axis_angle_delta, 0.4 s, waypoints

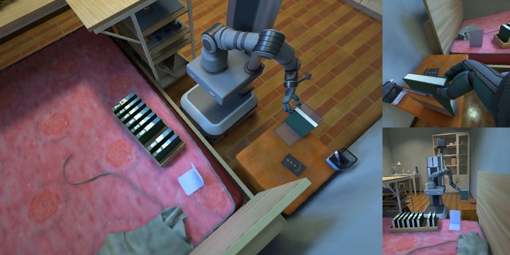R -90 446 256, -6 83 -56, 98 -6 -20, 22, tips 12 22 104, 16 55 105, 3 57 106. Base. Camera 555 509 1135, -20 -35 -92, -77 64 -8

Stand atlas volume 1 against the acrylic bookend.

position: 0.1 -0.7 0.6; rotation: 0.13 0.18 0.98 13.9; gripper: 2.8; thumb: 0.0 -0.2 0.0; index: 0.0 0.4 0.0; middle: 0.0 0.3 0.0
base: 0.0 0.0 0.0
